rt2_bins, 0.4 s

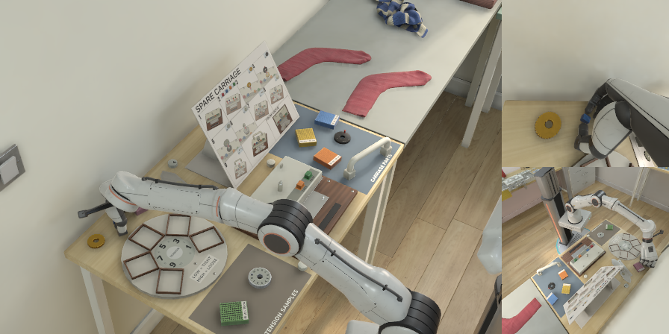R 851 -267 -3, 1 -2 -100, 54 -84 2, 13, tips 24 42 154, 25 91 156, 9 62 105, -14 57 94, -30 56 85. Base. Camera 277 847 1391, 12 -71 -70, -98 -19 1

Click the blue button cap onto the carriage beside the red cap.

0 128 129 128 128 128 128 245 128 133 128 129 122 128 128 128 128 128 128 128 128 128 128 128 128 128
